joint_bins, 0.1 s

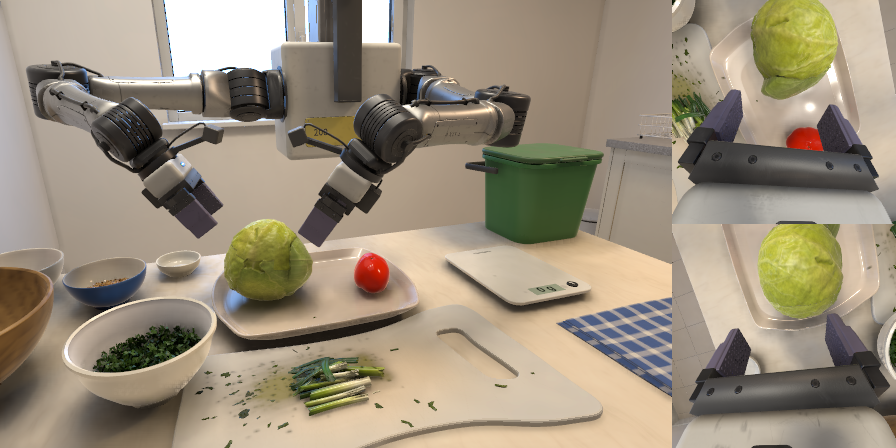R joints 114 82 -123 117 119 -59 121, 413 -351 1013, 7 57 -82, 99 -13 0, 94. L joints 83 -1 -85 68 109 -70 125, 510 -182 1012, -28 -50 -82, -87 49 0, 94. Torso joints 414. Camera 1110 -342 1214, -91 28 -31, 30 95 -2

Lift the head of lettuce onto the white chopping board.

122 128 125 132 115 144 146 255 123 127 126 127 125 131 127 255 128
